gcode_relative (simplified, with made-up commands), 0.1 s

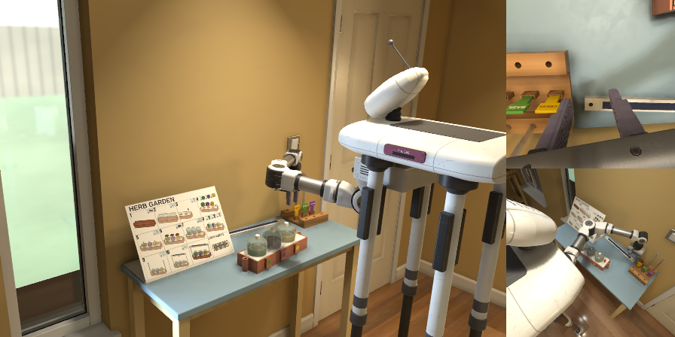R 775 -151 138, -1 0 -100, -17 98 1, 45. Base. Camera -710 1349 900, 74 -62 -28, -64 -77 3

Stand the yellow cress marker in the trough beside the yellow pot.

G91 G1 X10.1 Y-19.3 Z-5.3 A-0.2 B-0.2 C-3.1 S45.4
